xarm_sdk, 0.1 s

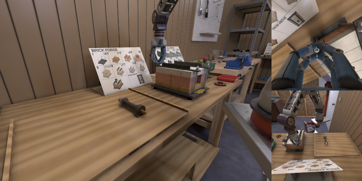R 628 -537 997, 1 0 -100, -89 -46 -1, 0, tips 18 -7 146, 18 6 146, -18 7 146, -18 -6 146. Base. Camera 501 288 1096, 30 -89 -34, -95 -32 -1
arm.set_servo_cartesian([628.4, -537.2, 996.5, -179.4, -0.1, -62.9])
arm.set_gripper_position(0)
arm.move_thumb(17.9, -7.1, 146.3)
arm.move_index(18.4, 6.1, 145.7)
arm.move_middle(-18.4, 7.5, 146.4)
arm.move_ring(-18.4, -5.8, 145.8)
base.move(0.0, 0.0, 0.0)

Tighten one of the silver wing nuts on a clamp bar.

arm.set_servo_cartesian([628.9, -537.9, 997.7, -179.4, -0.1, -79.5])
arm.move_thumb(18.2, 19.2, 130.0)
arm.move_index(18.4, -28.1, 121.5)
arm.move_middle(-18.4, -30.6, 119.0)
arm.move_ring(-18.4, 29.3, 121.0)
